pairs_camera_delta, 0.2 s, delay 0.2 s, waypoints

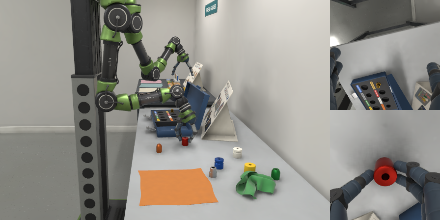R 103 144 1480, -6 96 26, -86 -18 48, 29, tips 0 -25 146, 12 22 147, -12 21 147. L 132 -272 2192, -1 97 24, 96 8 -25, 126, tips 0 75 145, 12 -74 147, -12 -74 147. Base. Camera 1351, 1 -97 -24

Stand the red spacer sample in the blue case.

R: position x=+0 y=+0 z=-1 rotation rx=+0.2 ry=+0.0 rz=+0.0 grip=-16 thumb thumb_x=+0 thumb_y=+9 thumb_z=-3 index index_x=+0 index_y=-7 index_z=-3 middle middle_x=+0 middle_y=-5 middle_z=-2 | L: position x=+0 y=+0 z=+0 rotation rx=+0.2 ry=+0.6 rz=+0.2 | base forward=+0 left=+0 turn_left=+0.0
